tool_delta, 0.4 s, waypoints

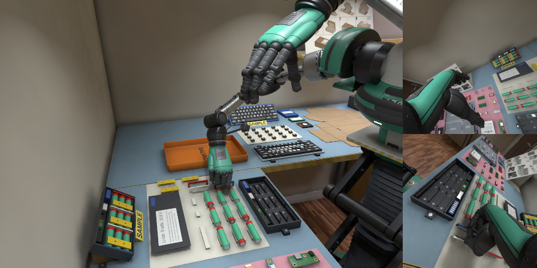R 65 517 720, -1 99 10, 13 10 -99, 0, tips 17 38 105, 19 53 107, 6 44 73, -10 40 65, -21 39 58. L 126 122 458, 0 100 0, 90 0 44, 96, tips 15 12 123, 21 -106 124, 4 -106 125, -13 -107 122, -28 -104 102. Base. Camera 531, -1 41 91, 100 3 0

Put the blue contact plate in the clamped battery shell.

R501498486t501504498i501496498m500500496r500500495l501501496 L500500500 B500500500
